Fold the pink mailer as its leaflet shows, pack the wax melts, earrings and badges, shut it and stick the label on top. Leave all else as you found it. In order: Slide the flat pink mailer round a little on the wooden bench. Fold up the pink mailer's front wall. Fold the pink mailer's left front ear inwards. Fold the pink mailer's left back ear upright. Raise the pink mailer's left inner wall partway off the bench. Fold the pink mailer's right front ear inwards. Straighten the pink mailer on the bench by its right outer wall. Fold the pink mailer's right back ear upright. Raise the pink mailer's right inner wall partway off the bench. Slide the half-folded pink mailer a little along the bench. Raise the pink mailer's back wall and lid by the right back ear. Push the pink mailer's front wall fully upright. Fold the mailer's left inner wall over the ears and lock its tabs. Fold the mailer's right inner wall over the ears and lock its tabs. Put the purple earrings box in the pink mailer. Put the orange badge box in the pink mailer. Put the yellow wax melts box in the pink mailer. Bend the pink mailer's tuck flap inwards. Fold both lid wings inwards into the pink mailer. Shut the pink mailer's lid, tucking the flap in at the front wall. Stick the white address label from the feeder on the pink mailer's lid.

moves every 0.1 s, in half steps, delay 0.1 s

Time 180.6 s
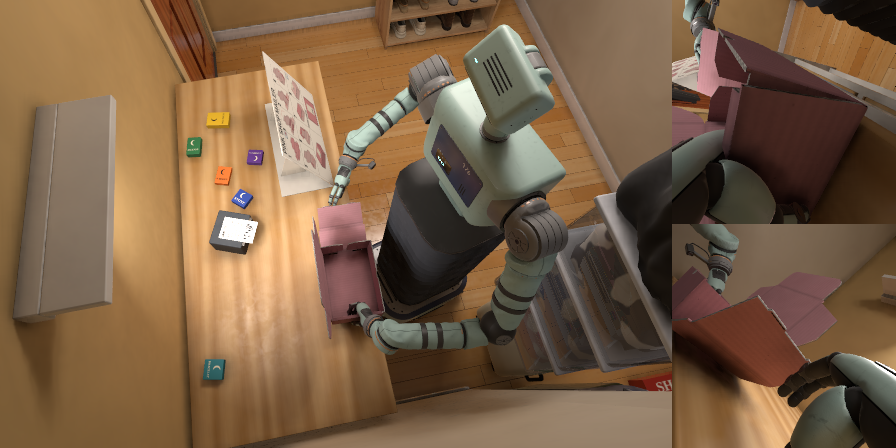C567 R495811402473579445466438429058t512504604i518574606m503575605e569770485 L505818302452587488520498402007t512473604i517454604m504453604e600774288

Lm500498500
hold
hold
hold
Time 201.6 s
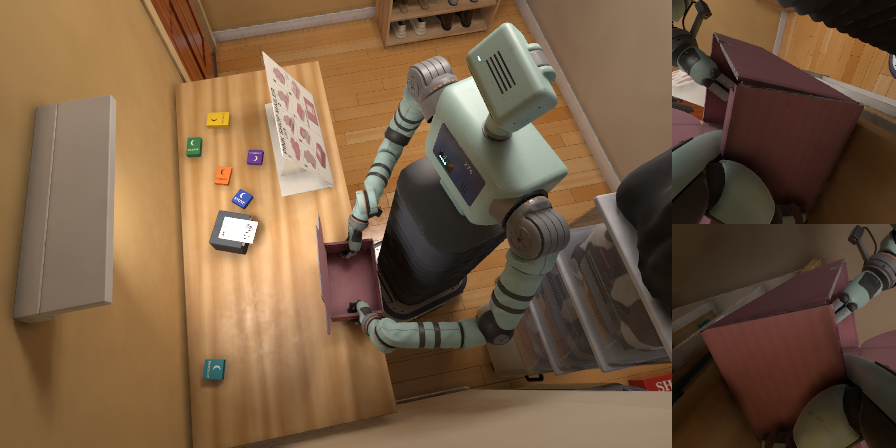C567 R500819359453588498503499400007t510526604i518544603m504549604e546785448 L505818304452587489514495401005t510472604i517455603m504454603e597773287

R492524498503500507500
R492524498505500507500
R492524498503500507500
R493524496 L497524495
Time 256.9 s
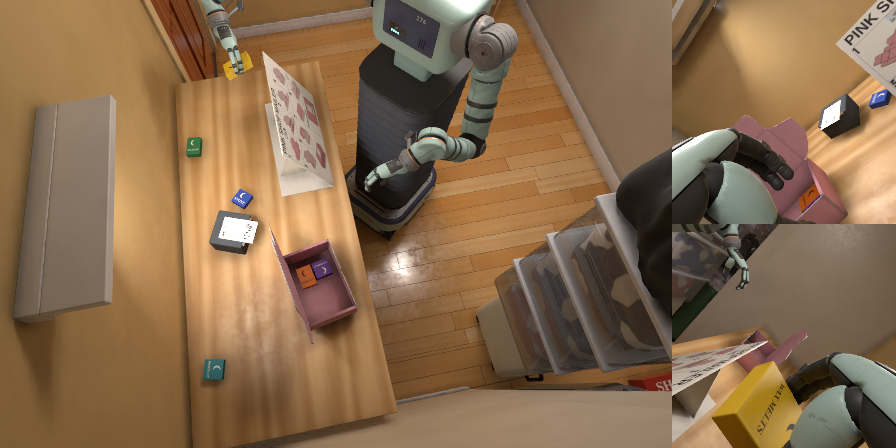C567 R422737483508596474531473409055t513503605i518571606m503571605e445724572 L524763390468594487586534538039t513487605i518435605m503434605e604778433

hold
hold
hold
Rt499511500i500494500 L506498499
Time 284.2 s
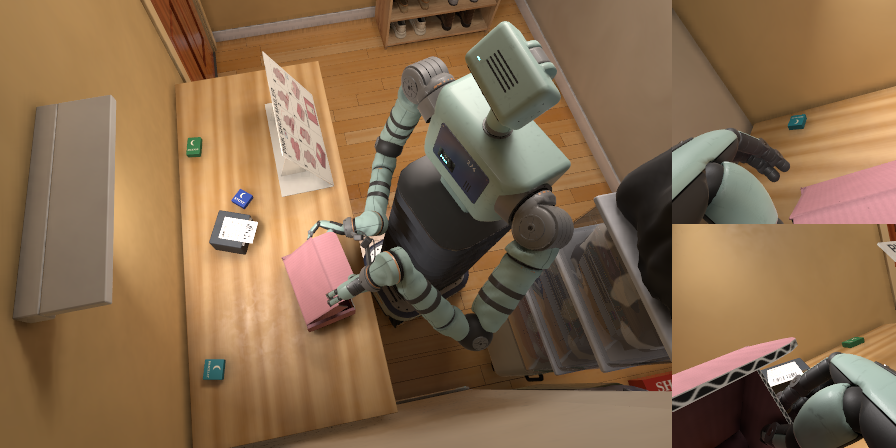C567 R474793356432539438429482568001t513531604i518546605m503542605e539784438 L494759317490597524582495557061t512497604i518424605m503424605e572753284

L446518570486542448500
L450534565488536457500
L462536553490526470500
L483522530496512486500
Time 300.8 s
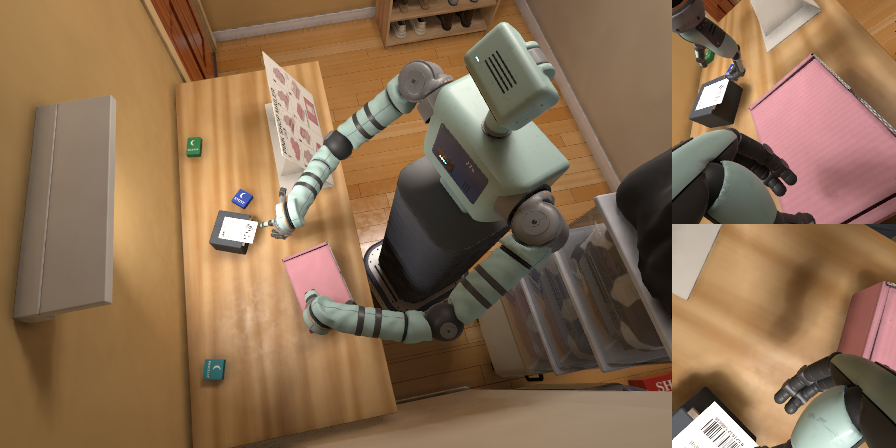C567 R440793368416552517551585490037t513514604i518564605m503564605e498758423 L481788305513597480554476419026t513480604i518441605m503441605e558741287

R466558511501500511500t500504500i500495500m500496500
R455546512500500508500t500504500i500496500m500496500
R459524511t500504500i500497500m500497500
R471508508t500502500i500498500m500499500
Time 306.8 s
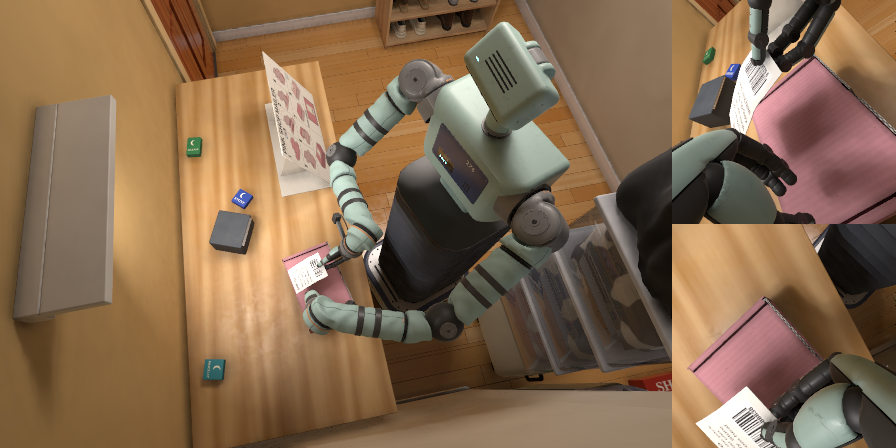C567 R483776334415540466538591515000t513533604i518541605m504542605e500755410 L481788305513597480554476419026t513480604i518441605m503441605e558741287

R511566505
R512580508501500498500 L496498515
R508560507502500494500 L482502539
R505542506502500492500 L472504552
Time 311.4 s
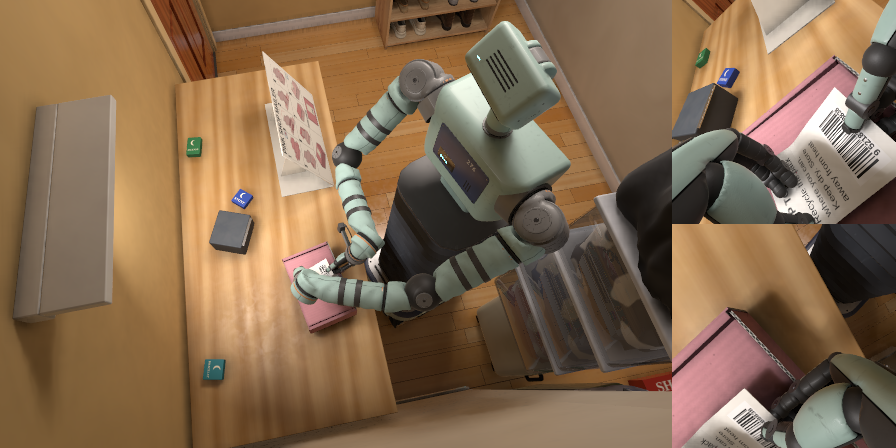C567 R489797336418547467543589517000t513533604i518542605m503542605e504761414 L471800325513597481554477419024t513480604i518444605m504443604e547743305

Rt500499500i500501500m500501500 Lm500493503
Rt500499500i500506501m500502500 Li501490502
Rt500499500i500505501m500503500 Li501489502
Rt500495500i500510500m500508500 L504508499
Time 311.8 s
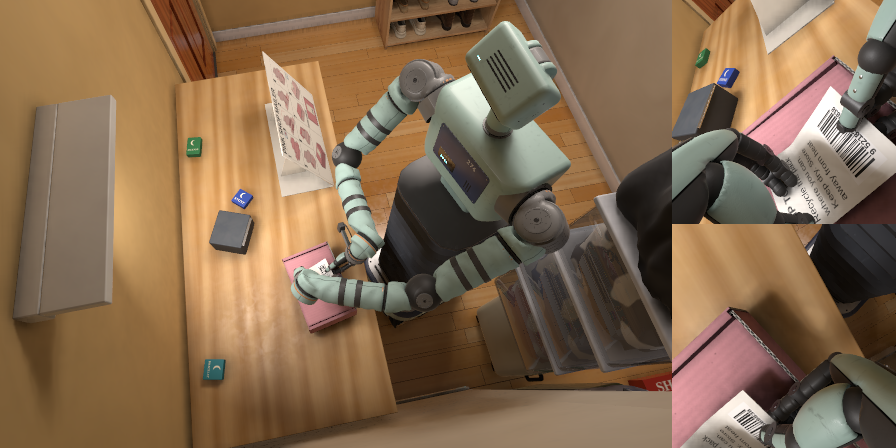C567 R489796336418547467543589517000t513530604i517542606m503544605e503760414 L471800325512597480554477419025t513480604i518443605m504441605e548743305

Rt500494500i500514500m500509501 Lm500494502
Rt500496500i500514497m500507500 L502508501i501489501
Ri500511497
Ri500503499m500501500 L504506501m499494502
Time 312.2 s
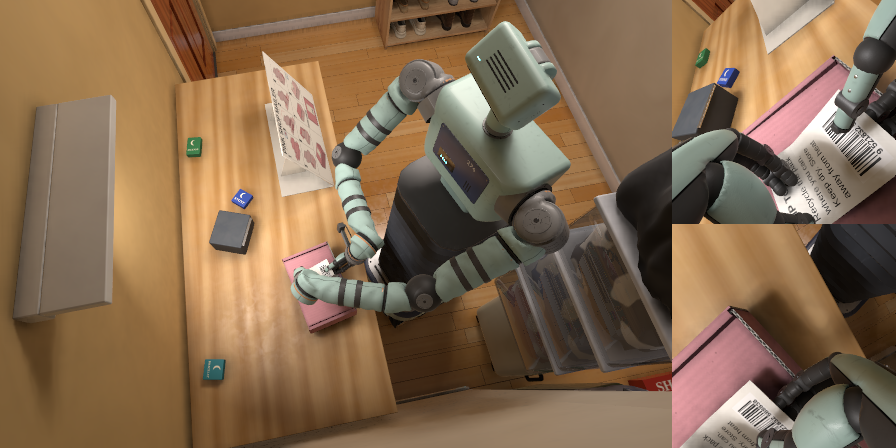C567 R488796336418546467543589517017t513526604i517557604m503554606e503760414 L471799325513597480554477419026t513480604i518442605m504441605e548743305

Ri500497501 Li500489501
Ri500495502
R505494504m501500499
R507492504
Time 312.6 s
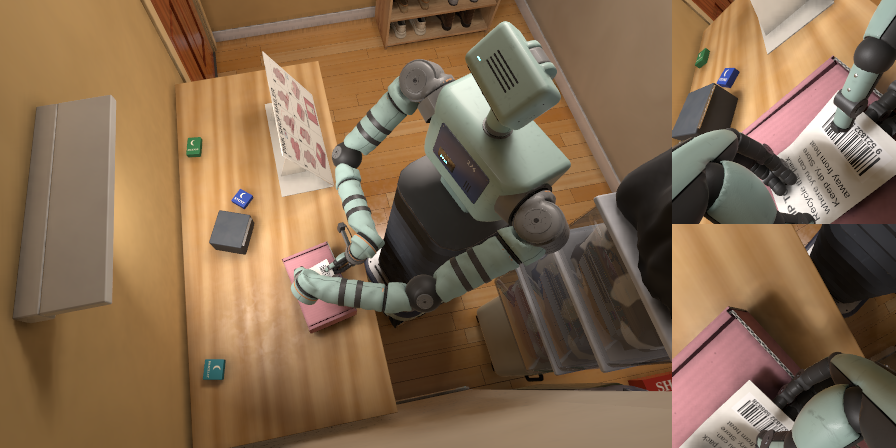C567 R489796336418546467543589517017t513525604i517555605m503555606e504761414 L472799325513597480554477419027t513480604i518441605m503440605e548743305

R513494506 Lm499495502
R520494510m500499499
R530496513 Lm500496502
R532496511i500499499
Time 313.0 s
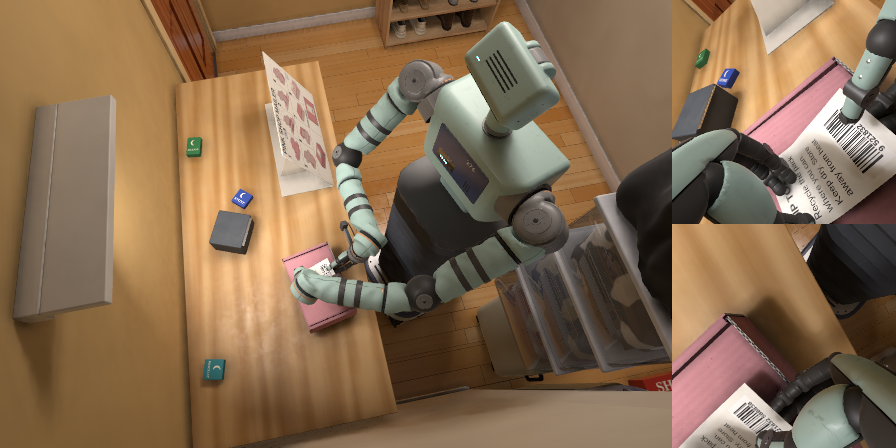C567 R491796337418546467543589517017t513525604i517554606m504555605e504761414 L471799325513597481554477419028t513480604i518439606m503440606e548743305

R524496509m499498499 L504506499
Li500493501
Li500495501m500497501
Rm500500501
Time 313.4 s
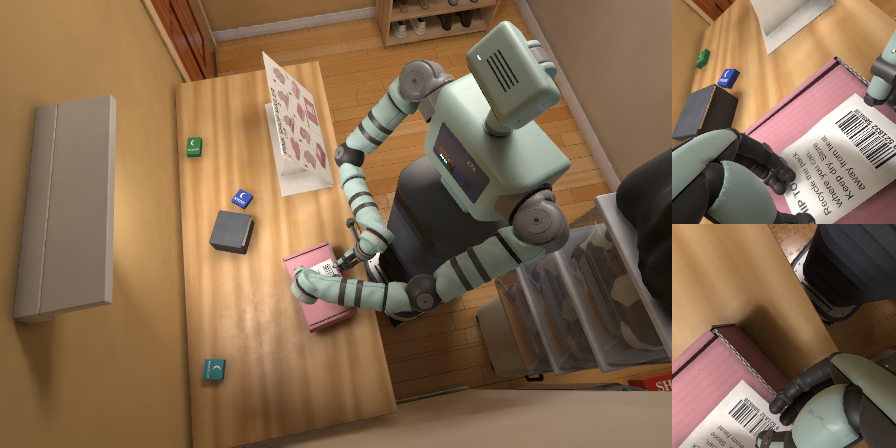C567 R495795338418546467543589517015t513525604i517553605m503553605e505763415 L472799325513597480554477419029t513480604i518438606m503439606e548743305

Li500496500m500499500
R500498500 Li499497500
R498498499
R498500499 Li499498501m500499500
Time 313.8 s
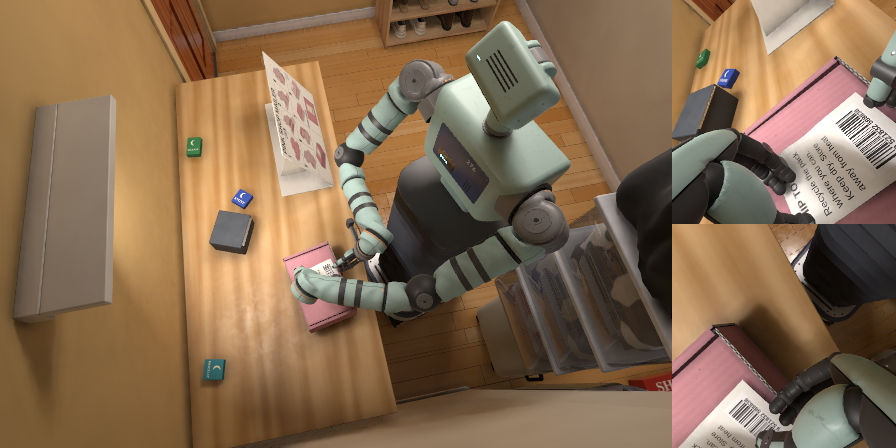C567 R495796338418547467543588517016t513525604i517553605m503553606e505763415 L471799325513597481554477419029t513480604i518438605m503440606e548743305

hold
Li500499501
Lm500501500
Li500499500
R497490524t500494500i500506501m500506500 L507502498m500502500
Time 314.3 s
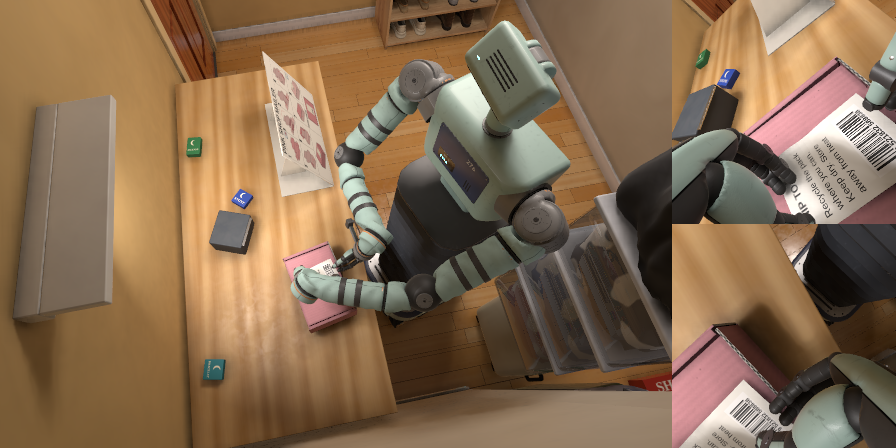C567 R494796338418547467543588517016t513525604i517553605m503553606e505763415 L471799325513597481554477419028t513480604i518440606m503440606e548743305

R491476566t500489500i500511501m500512500 L512492501i500499500
R481470592t500484500i500516500m500516499e484510585 L524488509
R468470601t500486500i500513500m500513500e481502594 L539490518i500502500
R458474600m500508500e478488596 L539500518
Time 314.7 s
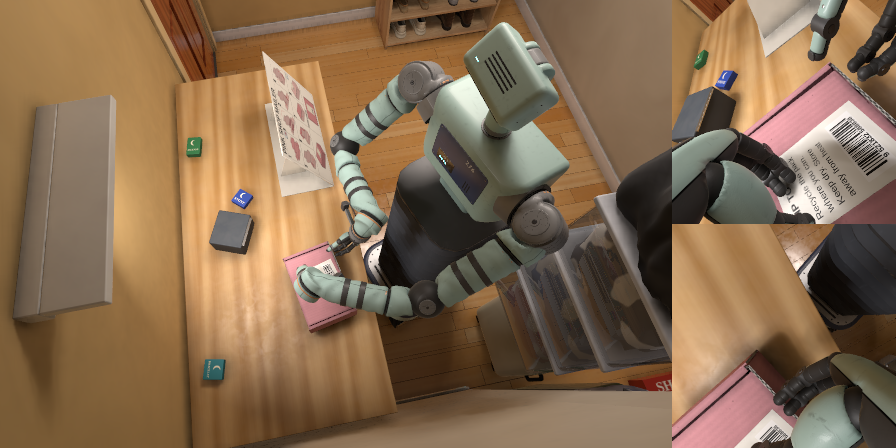C567 R490791356418547467544588517045t513511605i518568605m503569605e502764432 L476798327513597480554476419028t513480604i518439606m503441606e552746300

R450476594e478478596 L524514509
R444480592e482472597 L510518503i500501499
R442482591e488468599 L502510499
R455484568e495472574 L505502497m500499500
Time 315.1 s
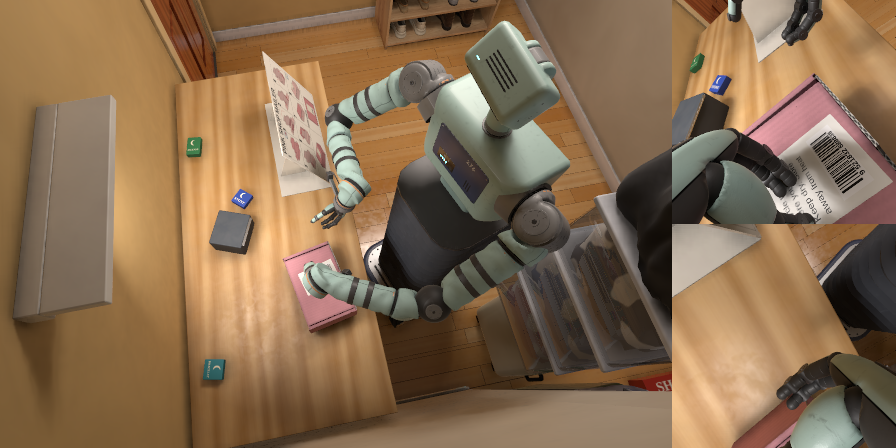C567 R479787374418547467543588517052t513507605i518571606m503572606e498760449 L479800329513597480554477419025t513480604i517442605m503443605e554748299

R481490530 L509490498i501498501
L522484502m500498500
L539488509m500499500
L538502513
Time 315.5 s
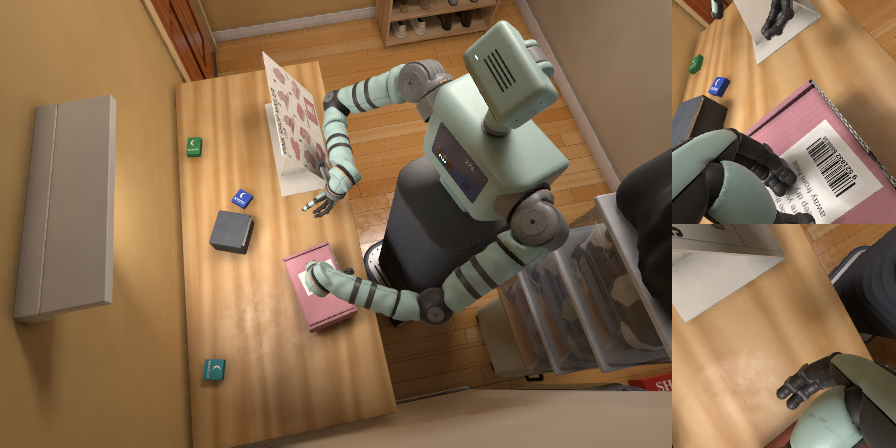C567 R475786380418547467543588517053t513506605i518571606m503572606e498756458 L483798330513597480554476420027t513480604i518441605m503441605e557749296

L522514509i500501500
L509516505
hold
L504500499
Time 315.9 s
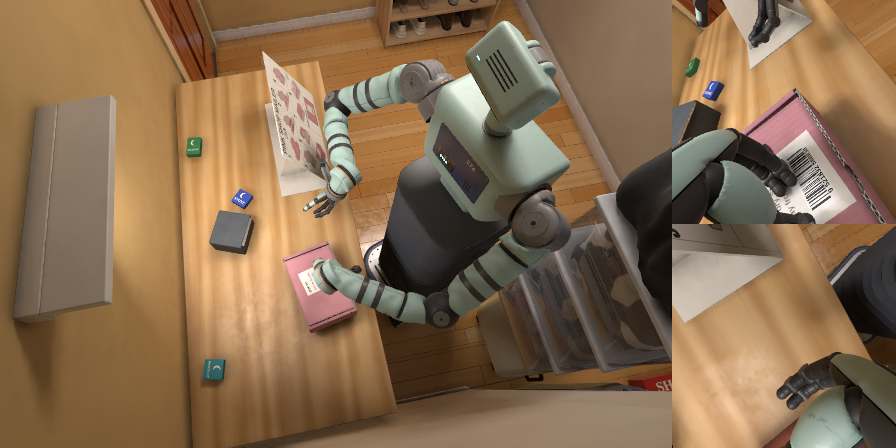C567 R475785381418547467543588517053t513506605i518571606m503572606e498756458 L485800331513597480554476419024t513480604i518444605m503442605e559751296

R501498498 L509488498i500497501
L522484504i500497501
L538488513i500499500
L537502515
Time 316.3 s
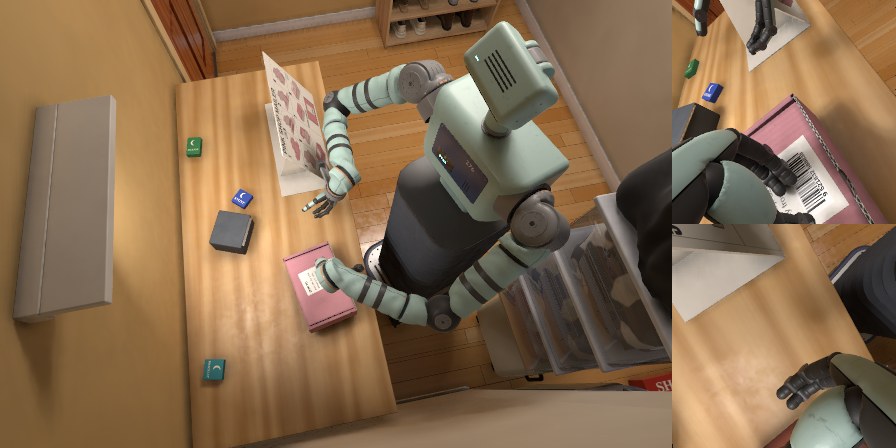C567 R475786380418547467543588517053t513506605i518571606m503572606e498756458 L490798332513597480554476419027t513480604i518441606m503441605e562751293

L523516507
L510516503
L502508501
L502498499
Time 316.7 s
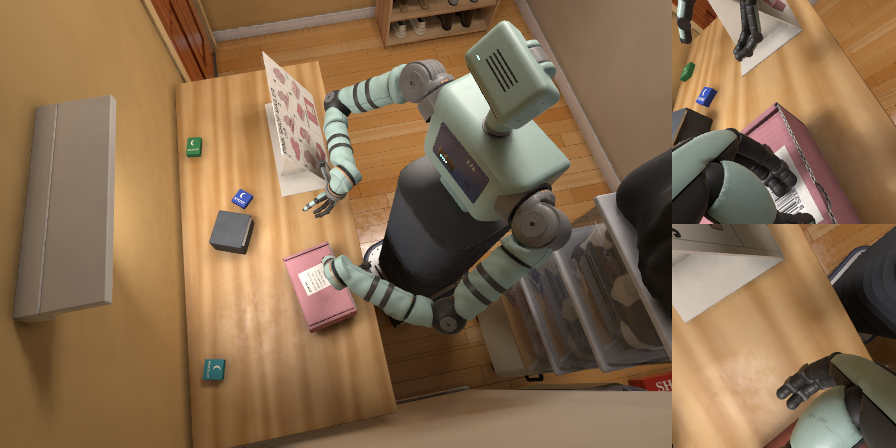C567 R475786381418547467543588517053t513506605i518571606m503572606e498756458 L492800334513597480554476419025t513480604i517443605m503442605e563753292

L503482497
L497462497i500498501
L485442494i500499500
L485448494
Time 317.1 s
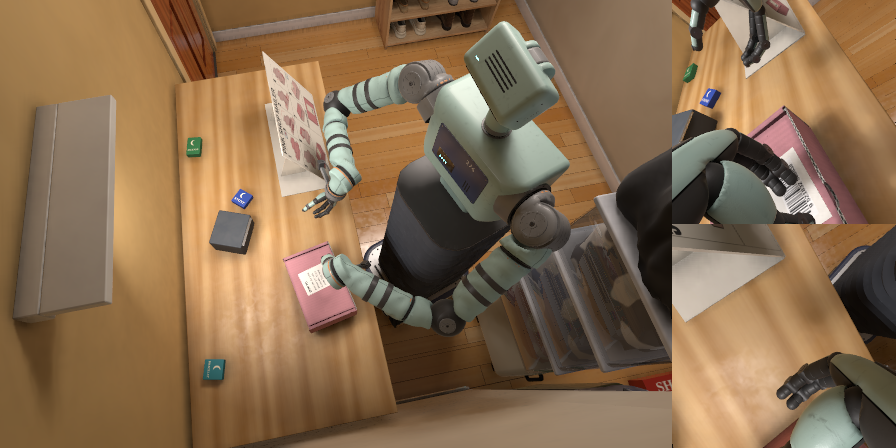C567 R475786380418547467543588517053t513506605i518571606m503572606e498756458 L491795333513597480554476419027t513480604i518441606m503441605e562751291

L495474496
L500492500
hold
Li500501500
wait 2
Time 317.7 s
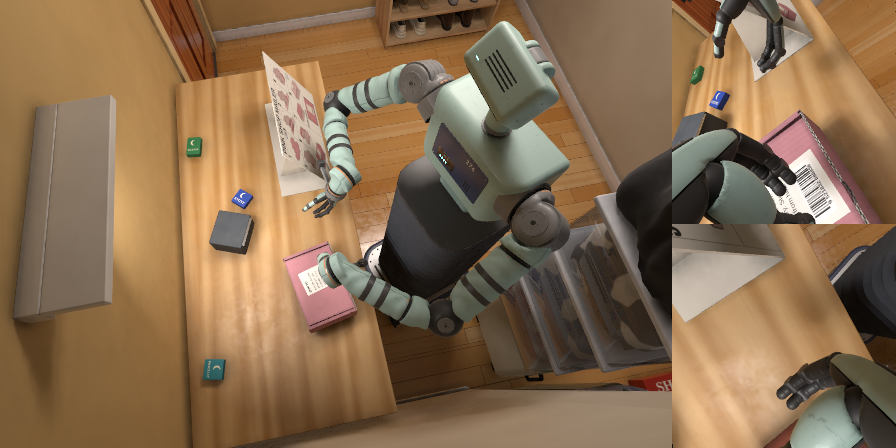C567 R475786380418547467543588517053t513506605i518571606m503572606e498756458 L489790332513597480554476419026t513480604i518441605m503441605e560747291

R504496501 L502500499
hold
hold
hold
L508480467503492503500t500506500i500494500m500495500
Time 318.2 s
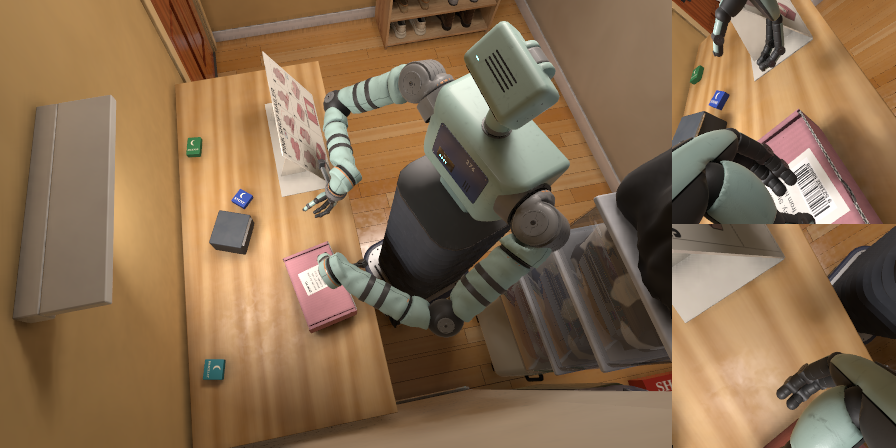C567 R475785381418547467543588517053t513506605i518571606m503572606e498756458 L489791332513597480554476419026t513480604i518442605m503441605e560747291

L514464431508482509500t500511500i500488500m500489500
L522472411510478509500t500512500i500488500m500488500
L527486402510480509500i500492500
L529492400508480509500e566510461
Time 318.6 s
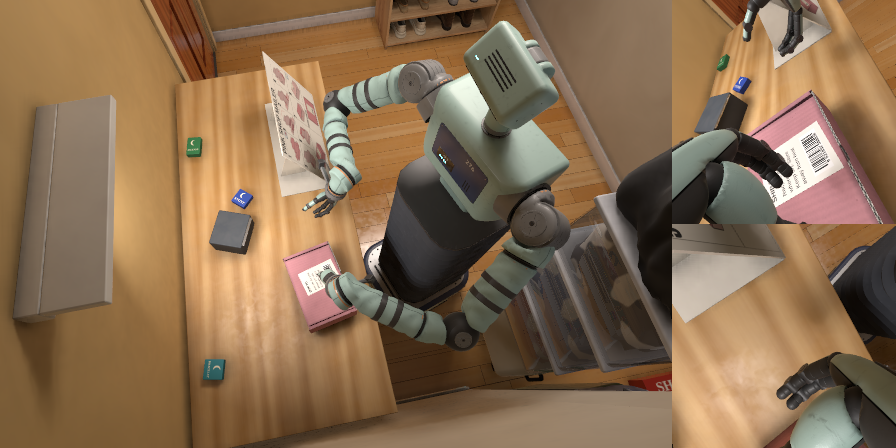C567 R475785381418547467543588517053t513506605i518571606m503572606e498756458 L493786314509599488567485427050t513492605i518429605m503429605e572747279

L529494400508480509500
L529496402508480509500
L529494402508480509500
R502498501 L529494402508478509500
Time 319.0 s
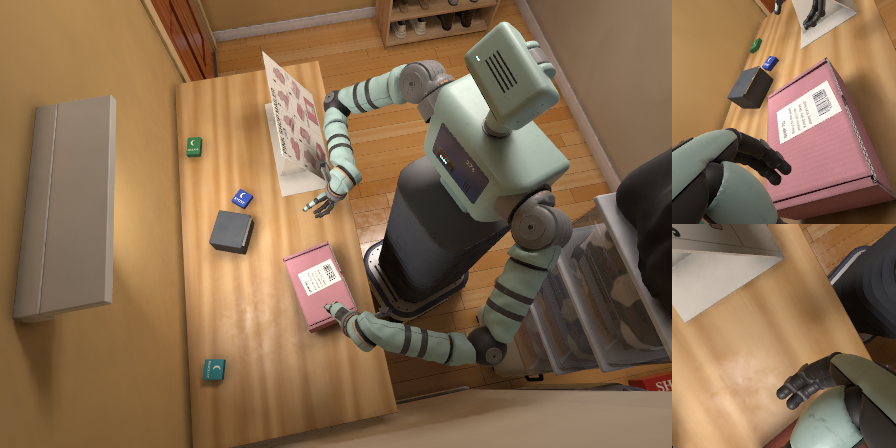C567 R475785380418547467543588517053t513506605i518571606m503572606e498756458 L499785292504600496578495438052t513493605i518428605m503428605e586748272

L527496408508480509500
L518496445505488506500
L507496483
hold
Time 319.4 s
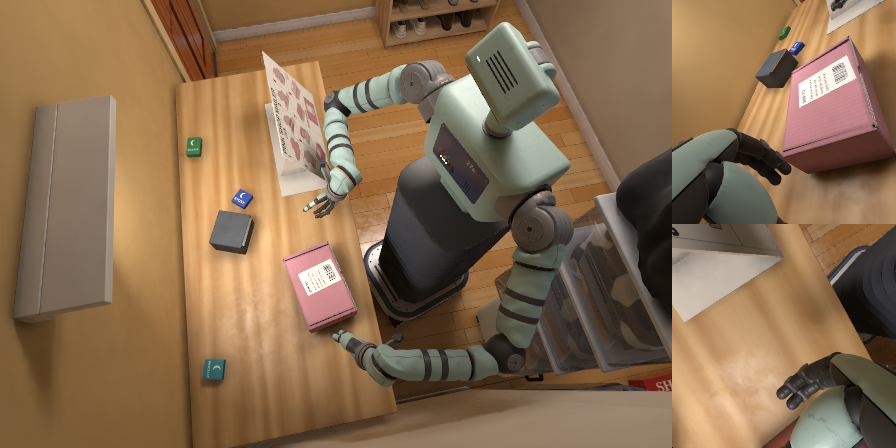C567 R475785380418547467543588517053t513506605i518571606m503572606e498756458 L503784279500600500584501445052t513493605i518428605m503428605e593747270

hold
hold
hold
L501498502
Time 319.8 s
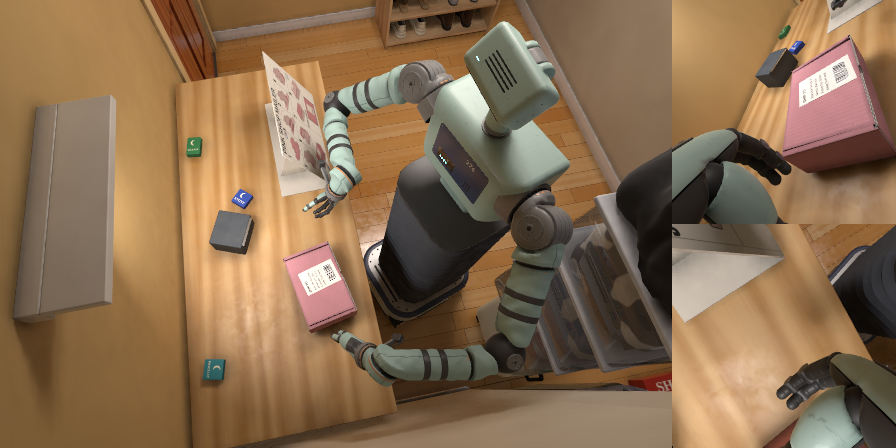C567 R475786380418547467543588517053t513506605i518571606m503572606e498756458 L502784280500600500584500445052t513493605i518428605m503428605e593747270

L501496504
hold
hold
hold
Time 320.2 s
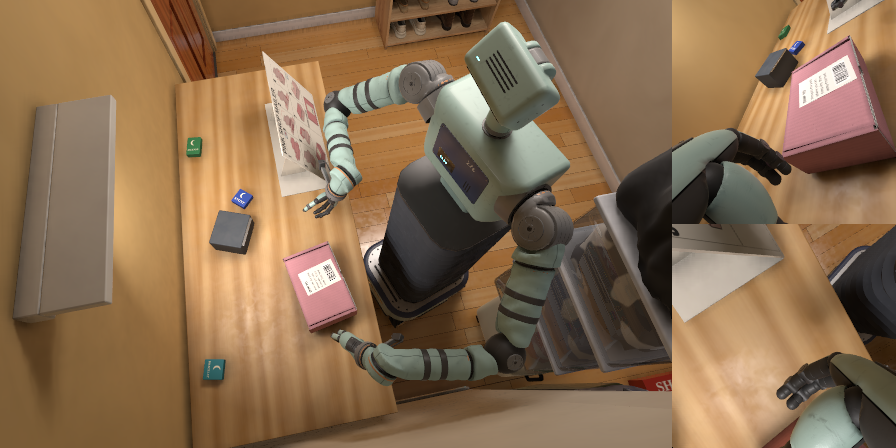C567 R475786380418547467543588517053t513506605i518571606m503572606e498756458 L502784280500600500584500445052t513493605i518428605m503428605e593747270

hold
hold
hold
hold
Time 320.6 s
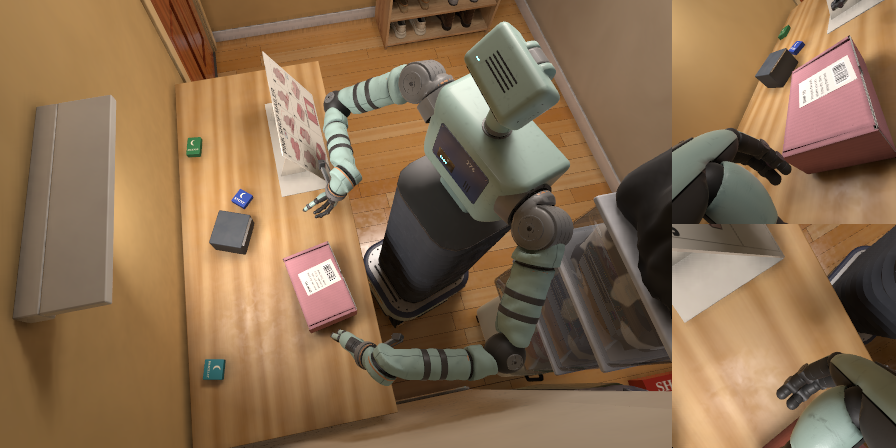C567 R475786380418547467543588517053t513506605i518571606m503572606e498756458 L502784280500600500584500445052t513493605i518428605m503428605e593747270

hold
hold
hold
hold
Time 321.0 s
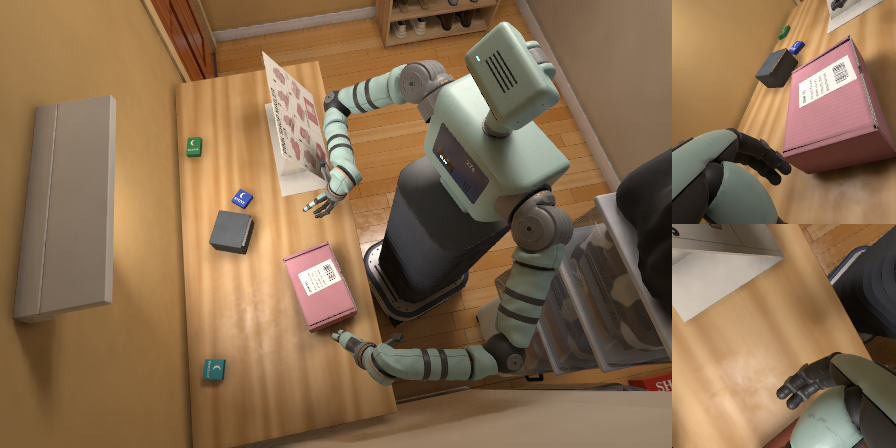C567 R475786380418547467543588517053t513506605i518571606m503572606e498756458 L502784280500600500584500445052t513493605i518428605m503428605e593747270

done
